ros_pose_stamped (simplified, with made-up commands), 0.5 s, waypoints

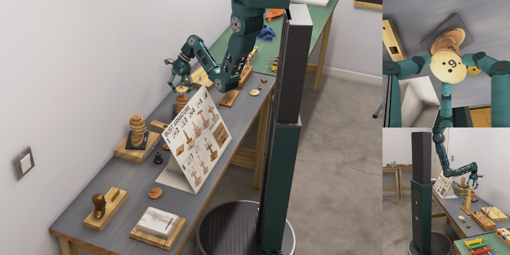R 359 -251 150, 0 0 -100, -88 -47 0, 53, tips 0 -35 152, 31 18 152, -30 17 152. Base. Camera 183 1816 1409, 5 -81 -58, -100 -6 0
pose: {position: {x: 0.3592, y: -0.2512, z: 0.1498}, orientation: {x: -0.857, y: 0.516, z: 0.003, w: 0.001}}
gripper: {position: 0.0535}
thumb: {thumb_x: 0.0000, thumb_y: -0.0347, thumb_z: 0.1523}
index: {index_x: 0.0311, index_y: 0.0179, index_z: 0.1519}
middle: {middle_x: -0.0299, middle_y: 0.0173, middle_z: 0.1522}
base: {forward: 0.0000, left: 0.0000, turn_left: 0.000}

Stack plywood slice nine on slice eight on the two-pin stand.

pose: {position: {x: 0.3592, y: -0.2512, z: 0.1170}, orientation: {x: -0.856, y: 0.516, z: 0.003, w: 0.001}}
gripper: {position: 0.0386}
thumb: {thumb_x: 0.0000, thumb_y: -0.0246, thumb_z: 0.1493}
index: {index_x: 0.0162, index_y: 0.0090, index_z: 0.1463}
middle: {middle_x: -0.0157, middle_y: 0.0141, middle_z: 0.1488}
base: {forward: -0.0002, left: 0.0000, turn_left: 0.000}
